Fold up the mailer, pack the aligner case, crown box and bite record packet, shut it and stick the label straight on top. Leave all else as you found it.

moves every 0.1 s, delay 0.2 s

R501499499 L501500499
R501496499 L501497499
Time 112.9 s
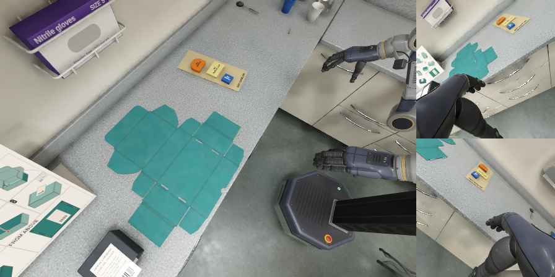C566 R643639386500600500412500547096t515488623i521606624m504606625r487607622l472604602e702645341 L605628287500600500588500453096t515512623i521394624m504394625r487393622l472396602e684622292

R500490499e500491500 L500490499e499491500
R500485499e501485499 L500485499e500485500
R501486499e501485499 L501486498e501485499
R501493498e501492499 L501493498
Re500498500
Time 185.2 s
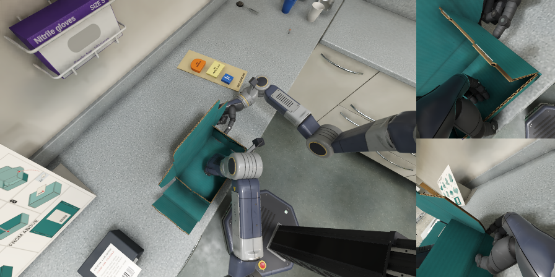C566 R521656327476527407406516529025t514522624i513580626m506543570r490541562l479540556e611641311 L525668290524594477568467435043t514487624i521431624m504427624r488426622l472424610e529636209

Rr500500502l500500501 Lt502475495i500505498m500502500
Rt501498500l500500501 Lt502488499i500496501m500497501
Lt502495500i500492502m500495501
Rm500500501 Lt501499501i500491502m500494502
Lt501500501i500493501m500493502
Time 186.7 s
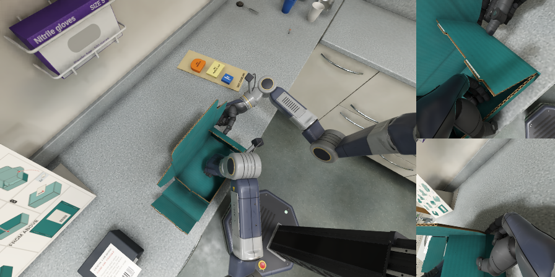C566 R519653327458519411424547546028t509519623i515581626m506543573r490541564l479539558e616644305 L524668290525594477568466435041t513488624i520435624m504430623r488429622l472428610e529636209

R498501483510514503500
R501504487511508508500
R501507489511503511500 Lt503497500
R501508491510501510500
R501507492508500507500
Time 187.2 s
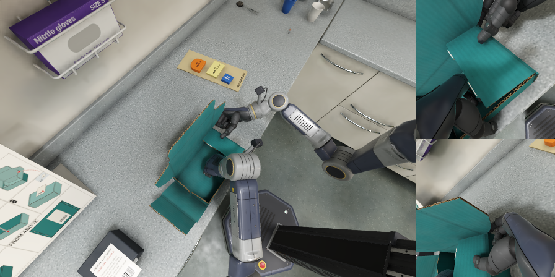C566 R518654324438528426432530567029t518519624i514582626m506543573r490541564l479539558e625646292 L524668289525594477568466435043t512489624i520434624m504429623r488429622l472428610e529636209

R501505492504500504500
R501504493
hold
R501504494500499499500
hold
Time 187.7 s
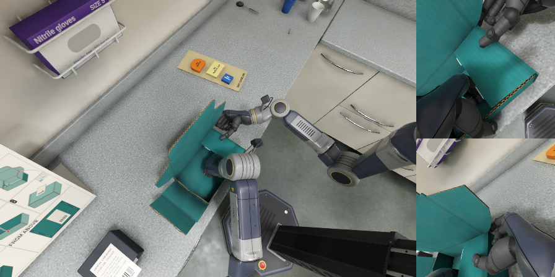C566 R518654323435528429432520570028t520519624i514582626m506543573r490541564l479539558e627646289 L524668289525594477568466435042t513488624i520434624m504429623r488429622l472428610e529636209

L500502500i501491501m500494502r500499500l501499500
L500496499t502501500i501486501m500490502r500493500l501495501
L499485498t502506500i500480501m500485502r500485500l501488500
L498467497t501508500i500482501m500485501r500485500l500482498e484489509
L497453496t501506500r500487500e478483514
R501502497 L497449495t501504500e479481517
L500457498500503500500t501500500i500501500m500501500r500499500l500501501e483483515
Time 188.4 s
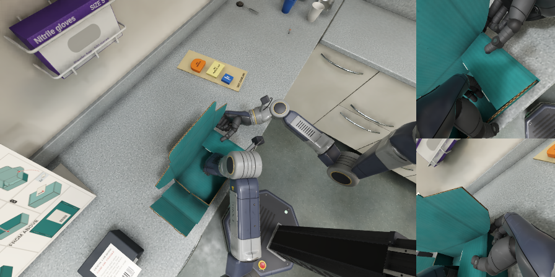C566 R518655322436528428431520570030t520515625i515577626m506543573r490541564l479539558e627647288 L524659289525594477568466435067t514495624i521413625m504413625r488415622l473412609e524632212

L504477502503510501500t500498500l500502501
L507493506505516501500t500496500i500501500m500501500r500503500l500503501
L508500507505518501500t500483500i500507500m500504500
L508501507505518502500t500496500i500504500r500503500l500502500
L508501507506518502500t500487500i500507500m500505500
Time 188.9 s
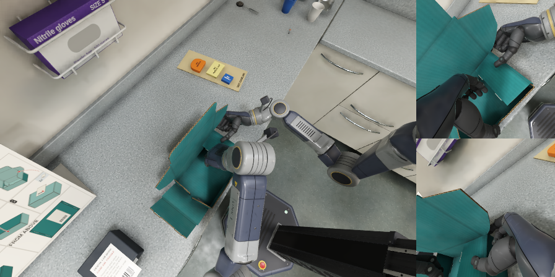C566 R518655322436528428431520569029t520515625i515576626m506543573r490541564l479539558e627646288 L525645291519596478554471421063t515491624i521413626m504413625r488413622l473413610e519628215

L509501507506518502500t500503500i500501500r500504500l500504500
L509500507506517502500l499499499
L508500507506517501500t500503500i500501500m500503500r500504500l499500498
L507501507506518501500l499497498
L508501507506518502500t500498500i500501500m500501500r500504500l499497498e498500494
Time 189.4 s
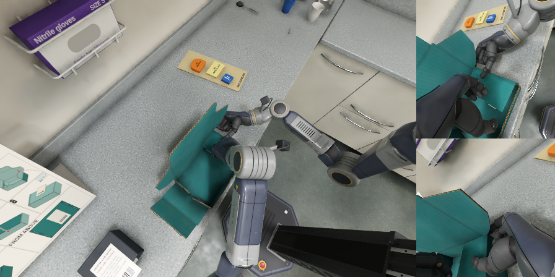C566 R518655322436528428431520569029t520515625i515576626m506543573r490541564l479539558e627646288 L528645295509598483528481406054t515487624i521418626m504417625r488417622l474420611e520629212

L508501506506517502500t501484498i500508499m500504499l499500499e498499495
L508500506506517502500t500499500i500501500m500501500r500504500l500504500e499500496
L508501507506518501500t501487498i500508499m500505499l500504500
L508501507506518501500t499503500i500501500m500501500l500501500
L507501507506517502500t500496500i500503500r500502500l500502500
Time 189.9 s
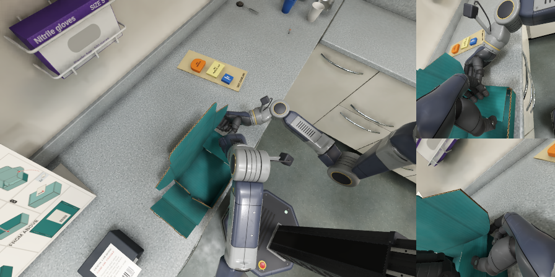C566 R518655322436528428431520569029t520515625i515576626m506543573r490541564l479539558e627646288 L532646299501600492495492400043t515480624i521423625m504421625r488422622l472420609e519629210

L508500507506517502500t501487498i500508499m500504500r500504500l500504500
L508500506506518502500t500501501i500502501m499504501
L507501506506518502500t499503501i500502501r500504500l500504500
L507501507506518501500m500503500l500503500
L507501507506518501500t500502501i500501500m500501500r500504500l500504500
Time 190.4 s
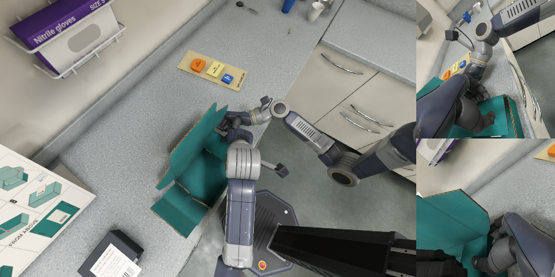C566 R518655322436528428431520569029t520515625i515576626m506543573r490541564l479539558e627646288 L536646304496600503462502407030t516472624i521430625m504426625r488426622l472424609e519628210

L507500507506517502500t500493499i500505499m500502500
L507502506506516502500t500498500i500503500l500501500
L506505505505514501500t500492498i500505499m500502499r500502500l500502500
L505511503503511501500t502482494i500510497m500506498r500501500
L503518501t500501500i500499500m500503500e502503498
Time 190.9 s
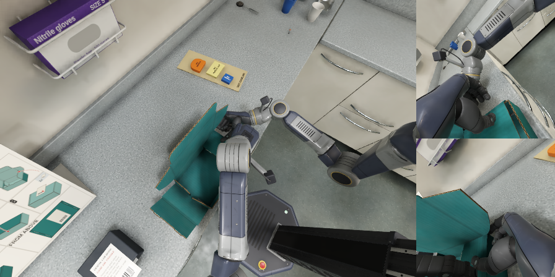C566 R518655322436528428431520569029t520515625i515576626m506543573r490541564l479539558e627646288 L539647309496599515435509425028t515473624i521432626m504429625r488431622l472428609e518627213

L501523499501501500500e505506494
L500525499t499513504
L500532499t499517505
L499539500t500522507
L499541499t503533511
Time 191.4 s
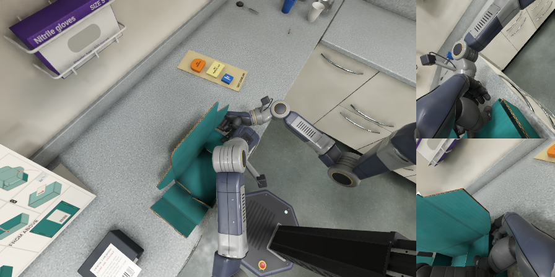C566 R519655322436528429431520570026t516519624i515577626m506543573r490541564l479539558e627646288 L540653310496598520430512430009t514456617i521432625m504432625r488432622l472430609e520629211

R499501501 L499501501500500500500t504545515l500499500
Rt499501500 L499500500500500500500t504552516i500504499
L497508500t507552510
Lt505548505i500501500
Lt506549504
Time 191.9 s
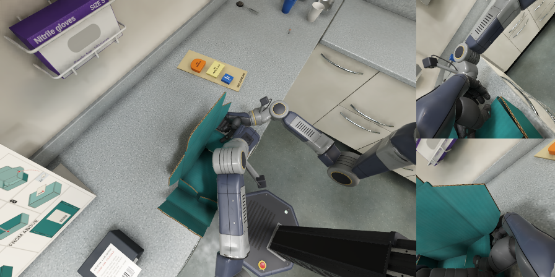C566 R518655322436527428431520569026t517518625i515575626m506543573r490541564l479539558e627647289 L541652312498597525430516431011t515458620i521432625m504432625r488432622l473429609e521630211

Lt505549502i500499500
Lt505547501
Ll500501500
R501501503 L495520497
R500501501 L495520497t503532500i500501500
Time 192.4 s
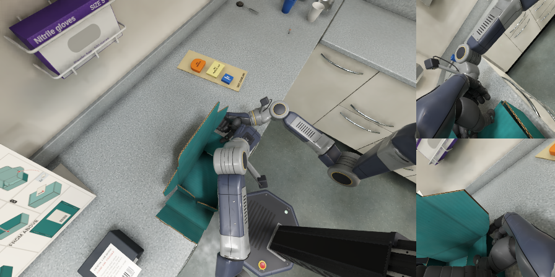C566 R518655321437528428430520569026t517519625i515576626m506543573r490541564l479539558e627647289 L541651311497597524430515430025t518471623i521432625m504432625r488432622l473429609e520629211

R499500497 L498503497t501502500
R500500495 L499498494t499490502l499500500
R500500495 L499498494t498483502
R499500495 L498498495t496493501i500501500m500501500
L498493496t496483501i500509498m500505498
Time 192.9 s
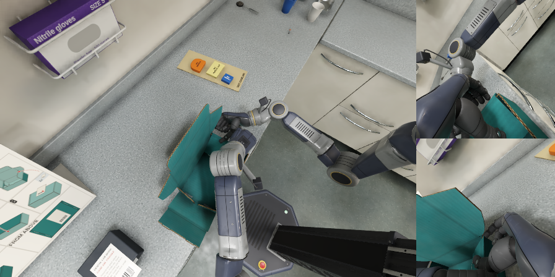C566 R518655321436528428431520569025t517518625i515572626m506543573r490541564l479539558e627647288 L539656309497598522430513430057t521505624i521433625m504432625r488432622l473430609e522631209

L499488496t497475499i500510497m500504498r500497500l500497500
L500490495498498500500t499461495i499520493m501512496r500505500l500506500
L501494495497497500500t501461491i499521492m501511497r500508500l500508500
L502497495497497501500t501473490i499521494m501517497r500515500l500515500
L502498495497496501500t501489494i500510499m500508500r499509501l499509500
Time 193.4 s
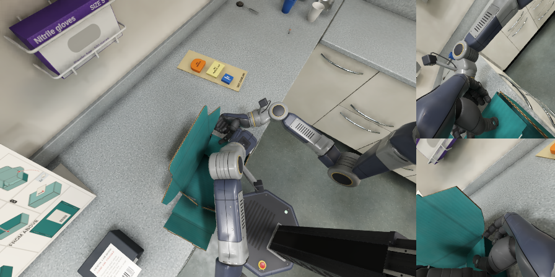C566 R517655320436528428431520569025t518518625i515572625m506543573r490541564l479539558e627647288 L538652307496598520431512428012t517469623i520444622m504440622r488433622l472431609e521630208

L502497495497496501500t500499498i500501501m499498502r499502500l499502501e497497498
L502497495498497500500t500511503i501483504m499483504r500487500l499489501
L501498497499498500500t499520504i501472504m500479503r501482499l500484500
Lt499520504m500478502r501486499l501482499
Li500485501r500490499
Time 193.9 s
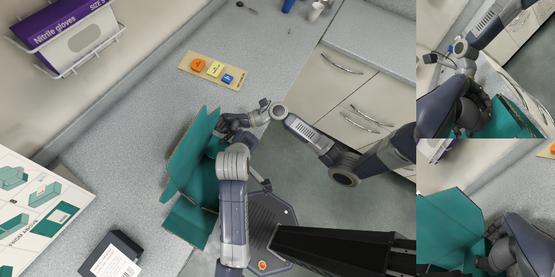C566 R517655320436528428431520569025t518518625i515572625m506543573r490541564l479539558e627646288 L539651305494599515436508424018t516470623i521438625m504437625r487433622l471432611e520630208

hold
Lt500502500
Ll500499500
Li500500499
hold
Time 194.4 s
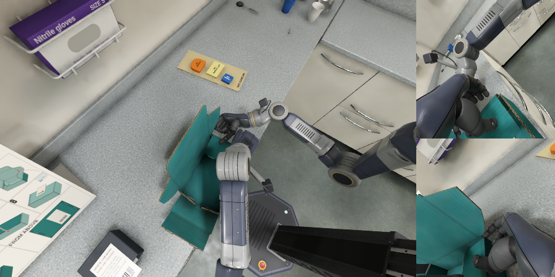C566 R517655320436528428431520569025t518518625i515572625m506543573r490541564l479539558e627646288 L539651305494599515436508424046t515484625i521423625m504423625r487423621l472420609e520630208

L500500498
L500500497
hold
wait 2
L504507501501499500500
L507514502502497500500
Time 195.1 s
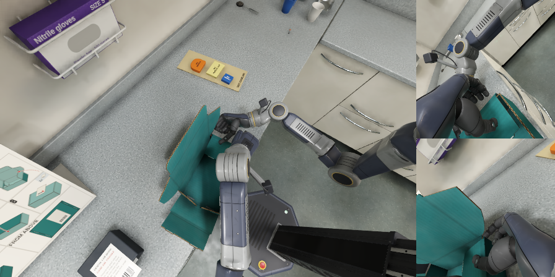C566 R517655320436528428431520569025t518518625i515572625m506543573r490541564l479539558e627646288 L539651304494599515436508424046t515484625i521423625m504423625r487423621l472420609e520630207

L508516502502497500500
L507517501501497500500
L505520501
L504521500t503498500
L502520499t503498500
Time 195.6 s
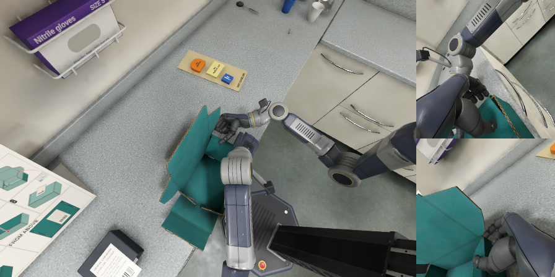C566 R517655320436528428431520570024t518518625i515571625m506543573r490541564l479539558e627646288 L541658305493598517439510421047t513485624i521423625m504423625r487423621l472420609e526634205

L501516500t503497500
L501509500
hold
hold
hold
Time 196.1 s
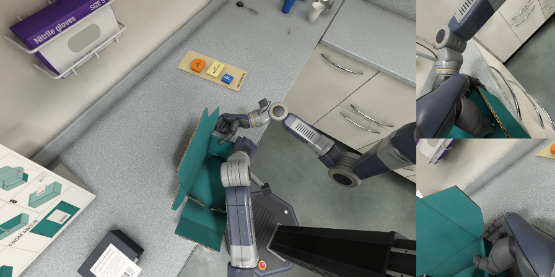C566 R517656320436528428431520570023t517519624i515570625m506543573r490541564l479539558e627646288 L542666306494598517440510421046t516484624i521423625m504423625r487423621l472420609e529636204

Lt499500500i500504500m500505500r500505500l500504500
hold
Li500499500m500505500l500504500
Lm500505500r500505500l500504500
Lm500505500r500505500l500504500
Lm500501500r500503500l500504500
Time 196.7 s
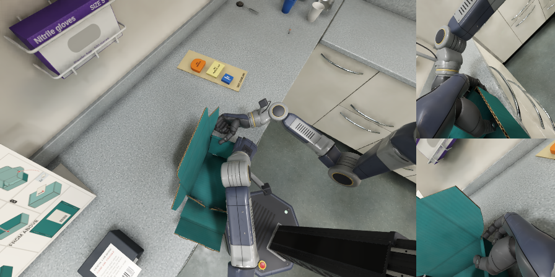C566 R517656320436528428431520570023t517519624i515570625m506543573r490541564l479539558e627646288 L542666306493598517440510421044t515484624i521423625m504428625r487428621l472425609e529636204

Lt501482497i500509499m500504498
L500501499t503464490i499518497m500508497
Lt505453481i499525494m500513495
Lt504467486i499523494m500514495
Lt503472487i500526492m501518494r500505500l500506500
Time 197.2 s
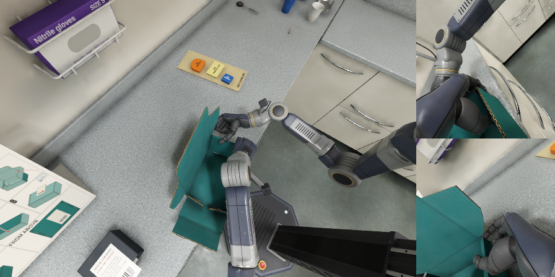C566 R517655320436528429431520570023t517519625i515571625m506543573r490541564l479539558e627646288 L542666306494598517440510421017t516464621i520430624m504433624r487431621l472429609e530636204

Lr500507500l500507500
Lt504473487i499524492m501517495r500508500l500508500
Lt503475487i498520492m500514495r500507500l500507500
Li498521492m500514495
Lt504473486i500522491m501515494r500504500l500504500
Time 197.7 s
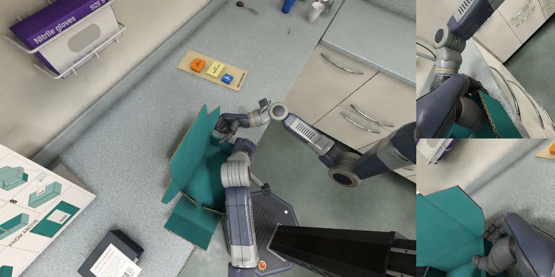C566 R517655320436528429431520570024t519518625i515571625m506543573r490541564l479539558e628646288 L542666306494598517440510421003t516458620i520439624m504441624r487440621l472438610e530636204

Li501523490m501516493r500503500l500503500
Lt504472485i501523490m501517493r500503500l500503500
L500500499500500500500
Lt503471484i499523489m502516492r501507497
hold
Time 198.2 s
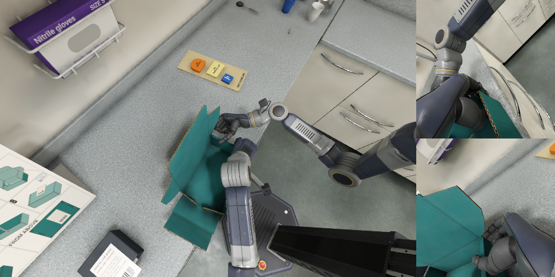C566 R517655320436528429431520570024t519518625i515571625m506543573r490541564l479539558e628646288 L542666306494598517439510421002t516459621i520440624m504443625r487444622l472443610e530636204

R501500500500500500500 L499500499500500500500
R500500501 L498500500500501500500
R499500503500502501500 L497500501500502500500
R498500506500503501500 L496501503500503500500
R498500507500504500500 L496501504500504500500
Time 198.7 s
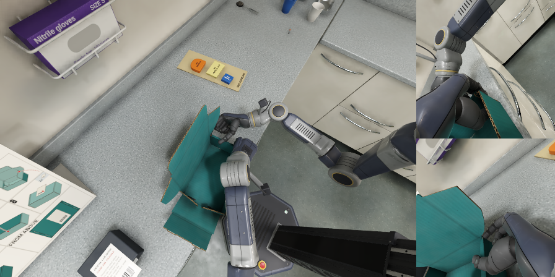C566 R516655321434528430433520572025t519518625i515571625m506543573r490541564l479539558e628646288 L542666306494598518437510423002t516459621i519441624m506443625r487445621l473443610e529636204

R497500509500505500500 L496500505500505500500
R496500509500505500500 L496500505500505500500
R496500508501505500500 L496501505500505500500t502471484m499516491
R498500506501504501500t497489500i500519500 L498500504500504500500
R499501504500503501500t497496499i500511500m500500502r500500502l500500501 L499500502500502500500
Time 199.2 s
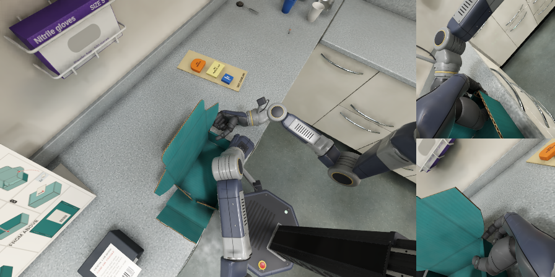C566 R514655325429528436439520577025t518516625i515570625m506543573r490541564l479539558e627646288 L539666309496598518431510428002t517459621i519441624m507444624r487446621l473443610e524633208

R499501503500502500500t496488499i500517500 L499500501500501500500
Rt496490499
Rt496490499
Rt496493500l501500501
Rt496497500 Lt500471484m497517491
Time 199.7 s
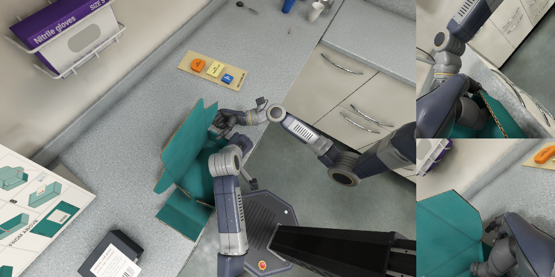C566 R513656327427528438442520579049t516502624i515589626m506543574r490541566l478539559e627646289 L539666310496598518429510430002t518460621i520441624m508444624r488447620l473443610e523632209

R501504499 L500502500
R500512497t497501500 L500504500
R499518496t496502500 L500506500
R499520496t492504500 L500507500
R498521496t487506500 L500508500
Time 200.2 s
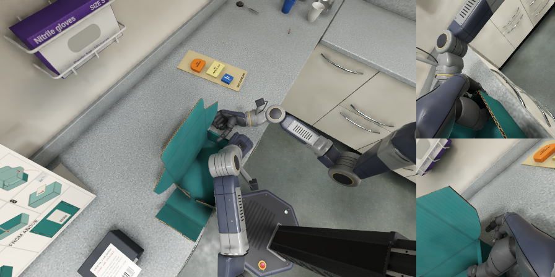C566 R513658327426527438442520579054t524497624i515590626m506543574r490541566l479539560e627646289 L539666310496598519429510430002t517460622i520441624m507445624r488448620l473443610e523632209

R498521496t486508501 Lt499470485i500522490
R498519495t480511501
Rt476512501
Rt471514502 Lt499469484i497520491m498515492r501502500
Rt469514502 L500508499499501500500
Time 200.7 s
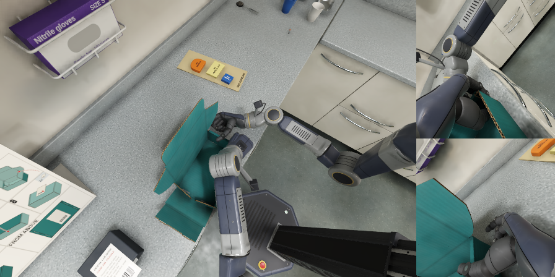C566 R514661327427527437442523578054t538497622i515590626m506543574r490541566l479539560e627646289 L539666310496598519430511430003t518461622i523442624m507445624r488448620l473443610e523632209

Rt467515501 Li499521490m498515491
Rt465517501 Li502521489
Rt465518500
Rt465518500 Li500522489m503511494r500501499
Rt466519500
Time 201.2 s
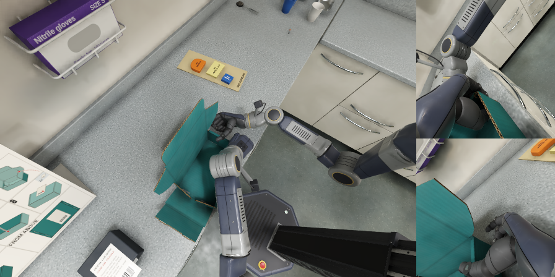C566 R514661327427527437442523578053t535498622i515590626m506543574r490541566l479539560e627646289 L539666309496598519429511430002t516461622i520442624m501446623r488448621l473443610e524632209

R497516496
R497518496t467519500 Lt499469484i498521490m502512494r500503499
R497522496t467520500
R497525496
Rt466521500 Lt497469484i496519491m501513493r500501499
